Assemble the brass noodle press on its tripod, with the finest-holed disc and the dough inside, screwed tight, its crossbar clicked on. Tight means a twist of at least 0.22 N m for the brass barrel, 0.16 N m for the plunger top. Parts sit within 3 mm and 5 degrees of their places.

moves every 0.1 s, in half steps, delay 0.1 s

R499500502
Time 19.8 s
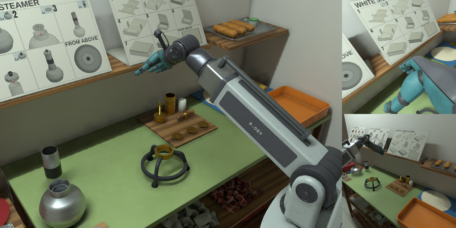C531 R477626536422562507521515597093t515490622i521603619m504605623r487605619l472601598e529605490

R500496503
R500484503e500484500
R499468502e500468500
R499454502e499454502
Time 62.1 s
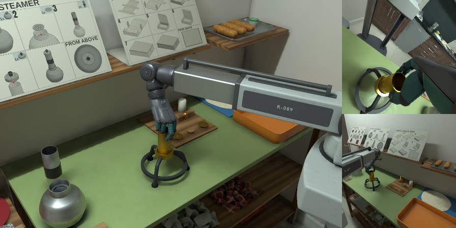C531 R498680514489599508555512417049t515513622i524577623m506577623r491531578l482532570e507627520

Rt501517497i499493499m500491498r500499496l501499498
Rt502526493i499487498m500486496l501499496
Rt502527493i499486498m500485496r500499496l502499496
R502500501500508500500t502527493i499485498m500484496r500499496l502500496
R499502502500548500500i498485498r500499496l502500496
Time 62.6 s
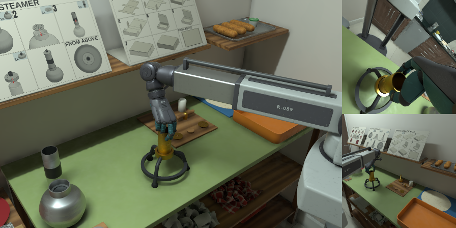C531 R498680514490599508554512417044t516517622i524576623m506576623r491530575l483531566e508627520

R499504502500592500500i498486498r500499496l501499496
R497504503500618500500r500499496l500499496
R497504503500624503500r500499496l500499496
R496504505500624503500r500499496
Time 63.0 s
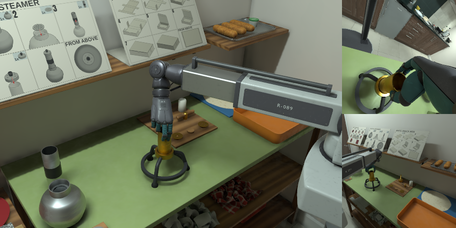C531 R498680514497599513493513401044t515517622i524576623m506575623r491529570l483530560e521627522

R498504506502626501500r500500496l501501498
R498504506502626501500t503527492r500500496
R499504507502622501500
R500504506502622501500r500500496
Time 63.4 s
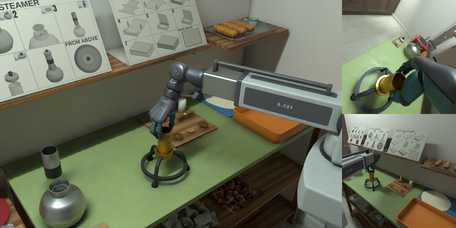C531 R498680514509599511418513444044t515517622i524576623m506575623r492529566l484531557e537627513

R500504506502622501500
R502504507502622501500
R503504505503622500500
R503504505503622500500
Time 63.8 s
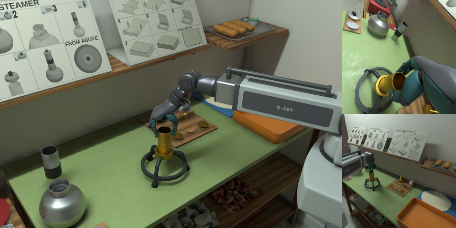C531 R498680515514599502402513518044t516517622i524576623m506575623r492528565l484531556e541627502

R502504504503624500500
R503504503501624498500
R505504504501624498500
R505504504501624498500
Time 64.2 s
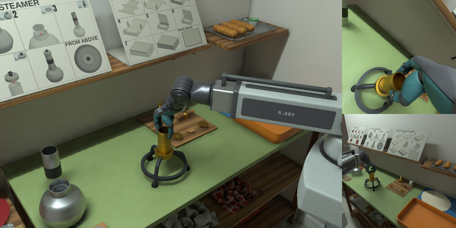C531 R498680515509599490462513591044t516517622i524576623m506575623r492528565l484531556e530627488

R503504503501624496500
R503504503500624497500
R504504501500622497500
R503504500498622499500
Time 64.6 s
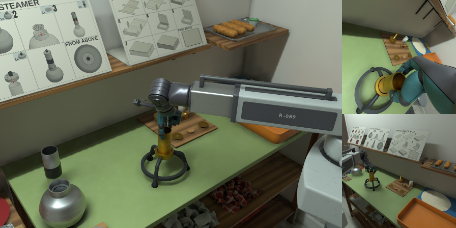C531 R498680515499599487538512592044t516517622i524576623m506575623r492528565l484531556e516627488

R503504500497614497500
R502504501498572496500
R500504503498530496500
R502504501498506499500
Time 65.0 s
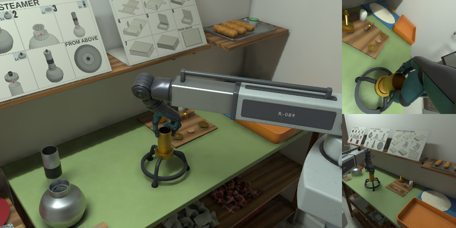C531 R499680514491599491590512542044t516517622i524575623m506575623r492528565l484531556e503627496

hold
Rt502521495i498490499m500489497
Rt500507499i499497500m500496499r500500499l500500501
Rt500499500i500501500m500501500r500500499l501500500
Rr500500499l501500500
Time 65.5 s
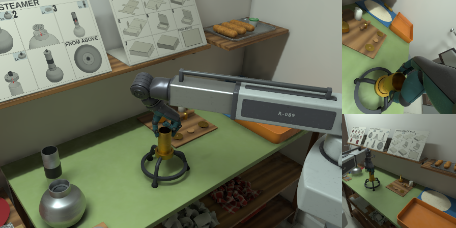C531 R499680514492599491591511540046t516515622i524576623m506575623r492528565l484531556e503627497

Ri500501500m500501500r500500499l501500500
Rt500499500i500501500m500501500r499500500l500500501
R500500503t500497500i500503500m500503500r499500500
Rt499494500i500507500m500508500r500500503l499500505
Rr500501505
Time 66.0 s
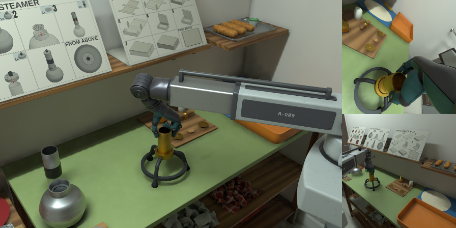C531 R499681514492599491591511540051t516513622i524579623m506578623r491528566l483531556e503628497

Rt499498500r500501505l499500509
R500500503500492500500t500501500l500500505
R499498504500456500500r500501503l500500506
R499496504499414502500i499500500r500501503l500500505
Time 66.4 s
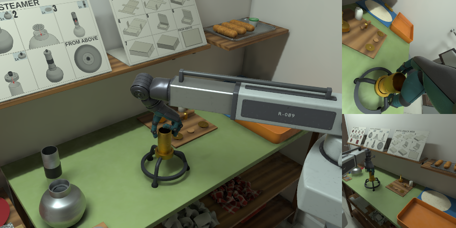C531 R499681514492599491590511542060t515509622i524584623m506584623r492529572l482531564e503628497

R497496503499392502500r500501503
R497498503500388500500r500501503
R497500503502388501500r500501502l500501502
R499500502502390501500l500501502
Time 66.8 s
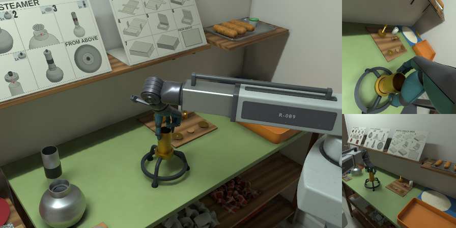C531 R498680515502599486534512593060t515510622i523584623m506584623r492531577l482531568e518627488

R499498502502388501500r500500501
R497498500502388501500l500501502
R497500500499388502500
R497500500499388502500
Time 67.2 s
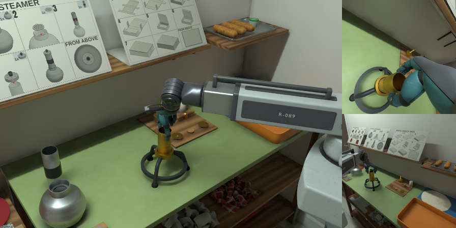C531 R498680515512599492456513589059t515510622i523584623m506585623r492531578l482532570e533627489

R499498502499388502500
R500498500497390503500
R500500500497390503500
R499500502497390503500
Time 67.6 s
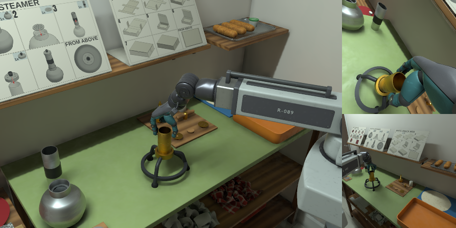C531 R498680514515599502405514529059t515510622i523584623m506585623r492531578l482532571e541627500

R499500502499390502500
R500498500499396502500
R500498500497432503500
hold
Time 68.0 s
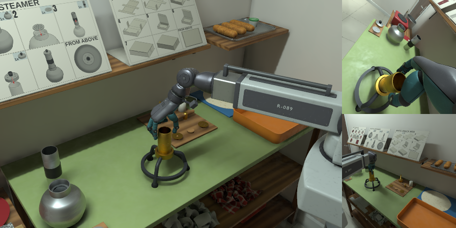C531 R498680514509599511411513457059t515510622i523584623m506585623r492531578l482532571e538627512

R500500503497496500500
R500500503498500499500
hold
Rt500502500i500499500m500498500
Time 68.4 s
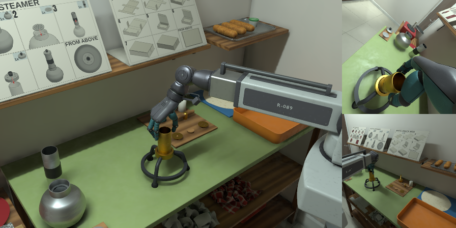C531 R498680514508599511413512452059t515510622i523584623m506585623r492531578l482532571e538627513

Rt500505500i500496500m500495500
Rt500505500m500495500
Rt500504500i500496500m500494500
Ri500496500m500494500
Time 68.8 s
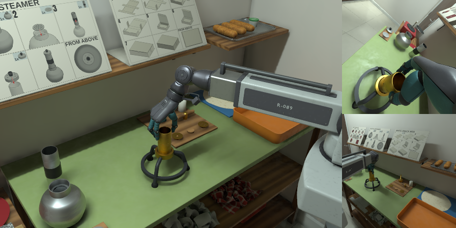C531 R498680514508599511413513453051t515514622i523581623m506580623r492531578l482532571e537627513

Ri500496500m500494500
Rt500497500i500496500m500499500
Ri500499500m500500499
Rt500510498i500495499m500493498r500500498l501500499
Rt501521496i499490499m500488497r500499496l501499497
Rt502528493i499486499m500484496l502499496
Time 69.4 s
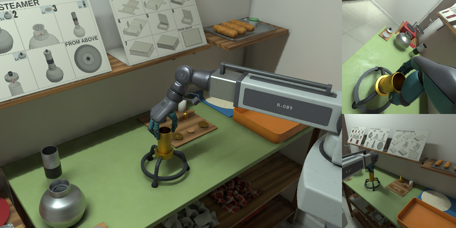C531 R498680514508599511413513453046t515516622i524577623m506576623r492531578l482532570e537627513

Ri499486498r500499496l502499496
R500500503500508500500t502527493i499485498m500484496r500499496l502500496
R500502503500548500500r500499496l501499496
R500504506501594498500i498486498r500499496l501499496
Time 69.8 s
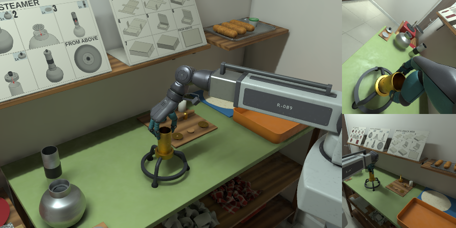C531 R498680514509599510410512458044t515517622i524576623m506575623r492530573l483531564e539627511

R500504506501618498500m499484495r500499496l501499496
R502504504500620500500r500499496
R502504504502620501500r500499496l500500498
R503506505501622498500r500499496
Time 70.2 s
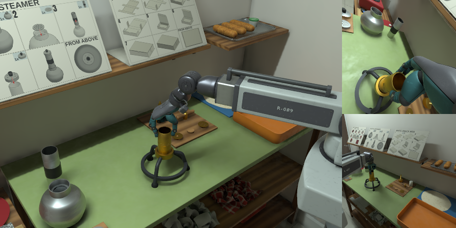C531 R498681514514599501405513527044t515517622i524576623m506575623r492529569l484530560e541627500

R503506505501622498500
R505504504501622498500r500500497l500501499
R503504503501624498500
R503506503501618498500
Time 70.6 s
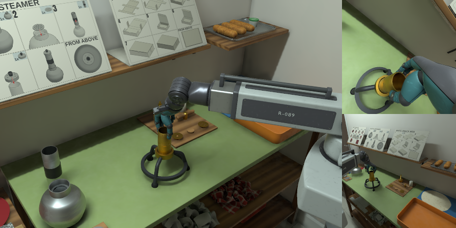C531 R498681515508599489471513595044t515517622i524576623m506575623r492528566l483530558e527627487

R503504503501590496500r500500497l501501499
R502504501500560497500
R502504501500544497500
R503504503500540497500t507527493r499501498
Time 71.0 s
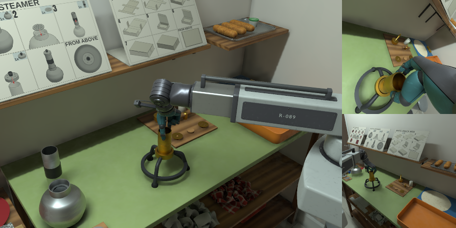C531 R498681515501599488529512595043t512517622i525575623m506575623r492528564l483531556e517627487

R504504501498540499500
R504504501498538499500t511527493
R502504501498526499500
Rt513528492
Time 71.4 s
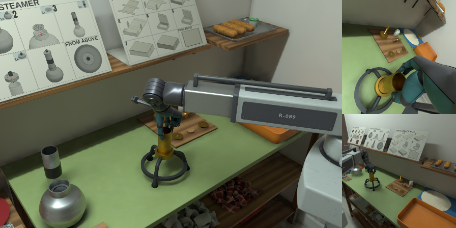C531 R499681515498599488552511585043t510517622i525575623m506574623r492529564l483531556e512627489

hold
R497504503
Rt511521495i497489498m500490497r500500499
Rt504507499i499496499m500497499l500500501
Rt500499500i500501500m500501500r499500500l499500500
Rr499500500l501500500
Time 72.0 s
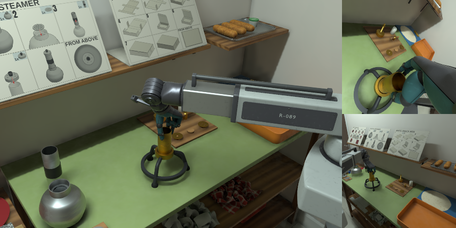C531 R499681515498599488554511583045t509516622i524576623m506575623r492529564l483531556e512627489

Rt500499500i500501500m500501500r500500499l501500500
Ri500501500r501500500l501500500
Rt501497500i500503500m500503500
Rt503494500i500506500m500507500r500500503l500500502
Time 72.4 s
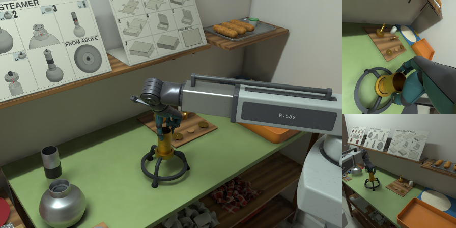C531 R498681515498599488554512583048t509514622i525578623m505577623r492529564l483531556e512628489

Rt504494500i500507500m501509500l500500508
Rt504497500i499505500m501506500r499501509l500500510
Rt503500500i499502500r499501506l500499508
Rr499501504l500501507
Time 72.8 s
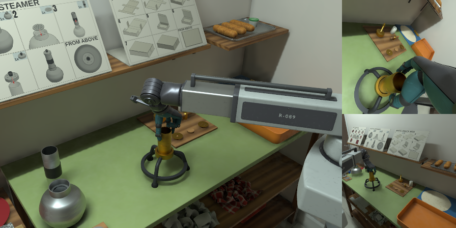C531 R498681515498599487554512583061t513509622i524585623m506585623r492529572l482531564e512628489

Rt501501500r500501503l500501505
Rr500501503l500502504
Rr500501503
R500496503l500501502
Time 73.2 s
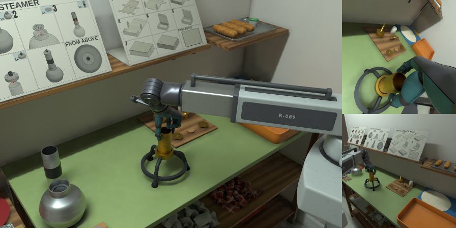C531 R498681515498599487554512583060t514510622i524585623m506585623r492531577l482532569e512628489

R500474503
R501452508498496499500
R504440538498472493500
R511442573499448489500
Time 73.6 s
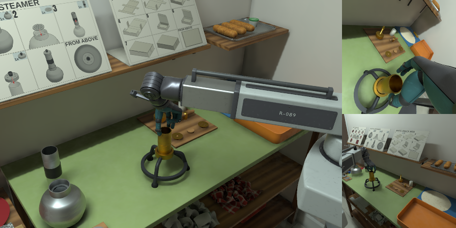C531 R499673517501599487548511587060t514510622i524585623m506585623r492531578l482532570e512621491

R517458594498436487500
R517480599501434487500
R518504608503434487500
R518524616505432488500
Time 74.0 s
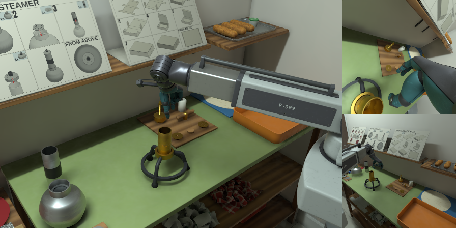C531 R503667538516598490504509599060t514510622i524585623m506585623r492531578l482532570e520617505

R521538619505434488500
R523544617508434488500
R523546620511434491500
R524546622512432492500
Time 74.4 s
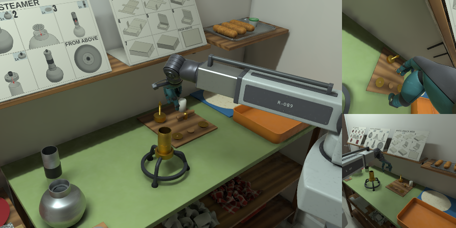C531 R507676563527596505458507590060t514510622i524585623m507585623r492531578l482532570e530625524

R526548623511432494500
R524548622512432495500
R526548620514434496500
R525546617515434497500
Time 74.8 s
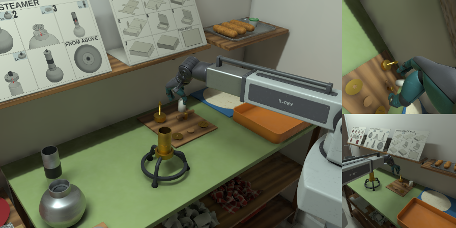C531 R512685588525594525420505560060t514510622i524585623m507585623r492531578l482532570e542634545

R526546613514434499500
R528544609514434499500
R525542596513438501500
R520538581513444503500
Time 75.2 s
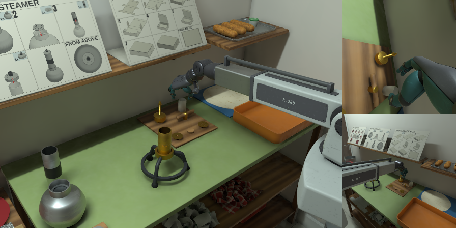C531 R517694611510590542402503518060t514510622i524585623m507585623r492531578l482532570e554643568

R516530561509456505500
R512520545507468504500
R506512527503482503500
R502506510502492501500
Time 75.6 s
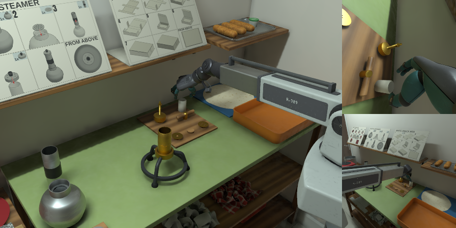C531 R519698621497588548400501493060t514510622i524585623m506585623r492531578l482532570e560649581

R500502503
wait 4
R498502499
hold
hold
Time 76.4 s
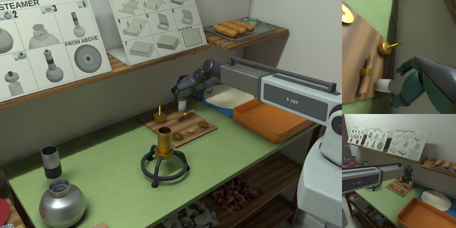C531 R519699621496588548400500492060t514510622i524585623m507585623r492531578l482532570e561649581

hold
R497522513t501502500i500497500m500497500
R494544522t501503500m500498500
R495548524t501512499i500493500m500494499r500499497l501500498
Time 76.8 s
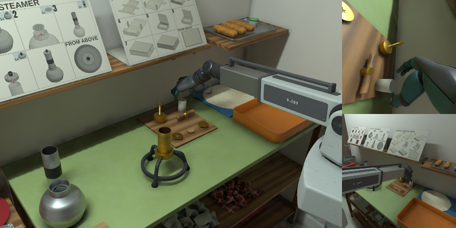C531 R519703623496588548400500492057t515511622i524583623m506583623r492531578l482532570e560653583

R497540519t500501500i500499500m500499500r499500500l500500501
R498524514t500504500i500497500m500497500r500500499l500500501
R499512507t500496501i500503500m500502501r500501501
R500506503i500502500
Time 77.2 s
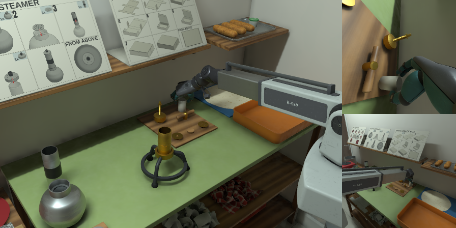C531 R518709626496588548400500492049t515516622i524580623m506581623r491531578l481532570e559658586

Rt500497500
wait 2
Rt500501500i500498500m500498500
Rt500504500i500495500m500494500
Ri500495500
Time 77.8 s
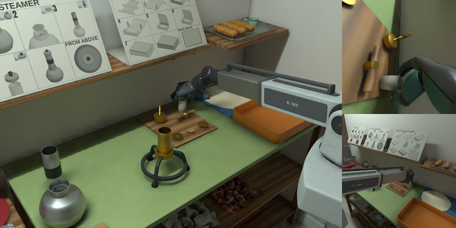C531 R518709626496588548400500492051t515515622i524580623m506580623r491532578l481532570e560658586

Ri500495500m500494500
Ri500495500m500494500
Rt499501500i500495500m500494500
Rt499502500i500495500m500494500
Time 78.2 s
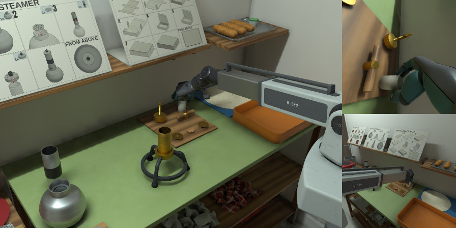C531 R518709626496588548400500492040t515518622i524573623m506572623r491532578l481532570e560658586

Rt500503500i500495500m500494500
Rt500504500i500495500m500494500
Rt501500500i500495500m500499499
Rt500502500i500499500m500497499
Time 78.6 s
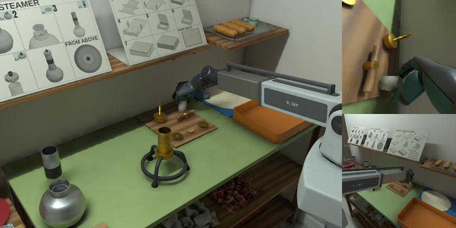C531 R518709626496588548400500492036t515518622i524569623m506569624r491532578l481532570e559658586

Rt501508498i500498499m500495498r500499498l501500499
Rt501513497i499496499m500493498r500499496l502499496
Rt501515497i499494499m499492498
R499498502r500499496l502499496
R499488502r500499496l502500496
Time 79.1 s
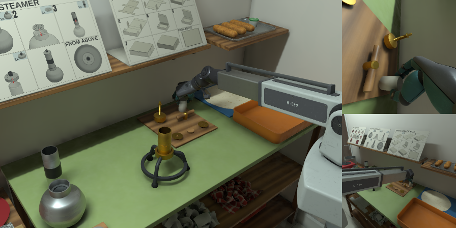C531 R518709626496588548400500492034t515519622i524568623m506568623r492531575l483531566e559658586

R498474496500498500500m500492497r500499496l501499496
R495450469500490500500r500499496l501499496
R490430441500482500500r500499496l500499496
R487422420498478499500
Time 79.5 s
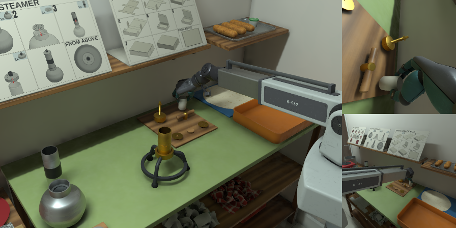C531 R518702622494588548401500487034t515519622i524568623m506568623r492530571l484530561e560650582

R484424409498476499500r500499496
R482434402500478500500r500499496l501501499
R481442396500478500500
R481446391498478499500r500500496l500501499
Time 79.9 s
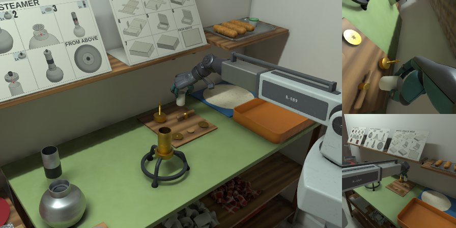C531 R514687603487587547404501472034t515519622i524568623m506568623r492528567l484530558e560638567

R479448387497476500500
R480448382499476502500
R479448381499476502500
R479448381498476499500
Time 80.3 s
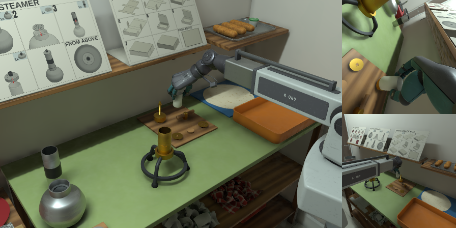C531 R510678582480587544409501458034t515519622i524568623m506568623r492528565l483531557e559631555

R477450383498476499500
R479450384497478500500t499513498m500493498r500500498
R479452387497478500500
R479452387497478500500
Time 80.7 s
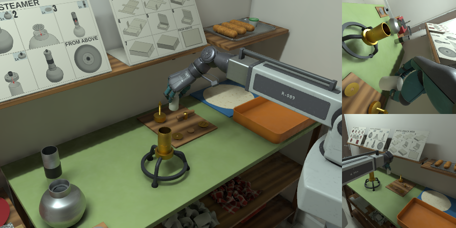C531 R505665554473588540418501442034t515519622i524568623m506568623r492528565l483531557e557620533

R481456388499476502500
R481468391500476500500
R481482396498476499500
R484498409497478500500t501513497l501500500
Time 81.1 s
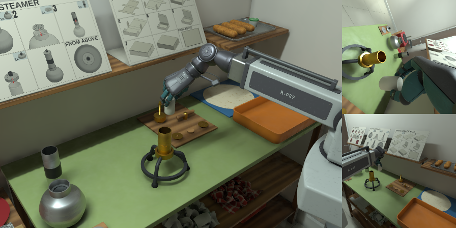C531 R502658533467587536427501431034t514519622i524568623m506568624r492528564l483531557e555615521

R486508427497482500500
R489514445497484500500
R493514462499488502500
R496510480
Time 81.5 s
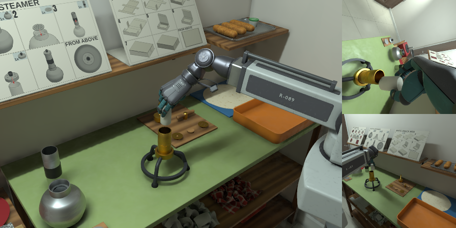C531 R498659515463588530438501421034t514519622i524568623m506568624r492528564l483531556e552616510

R498504490498496499500
R498502499498498499500
hold
R500500503
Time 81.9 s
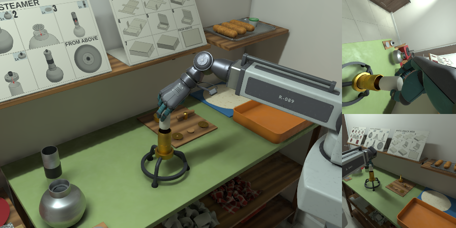C531 R498660513462588529440501420034t514519622i524568623m506568624r492528564l483531556e552617510

hold
Rt502513497
hold
hold
hold
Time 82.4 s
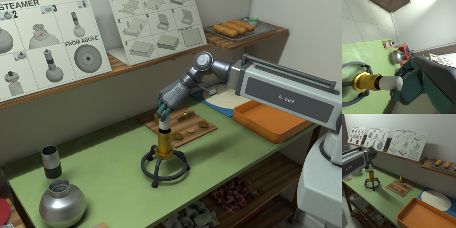C531 R498660513462588529440500420034t515519622i524568623m506568624r492528564l483531556e552617510

hold
R502498504
hold
R500500503
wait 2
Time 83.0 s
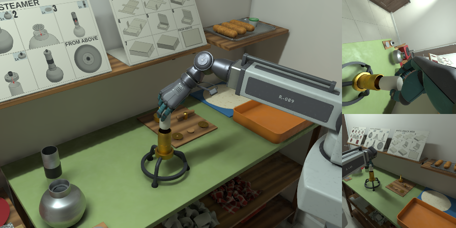C531 R498660513462588529440500420034t515519622i524568623m506568624r492528564l483531556e552617510

R499510502
R500520500501500498500
R500528500
R502534501
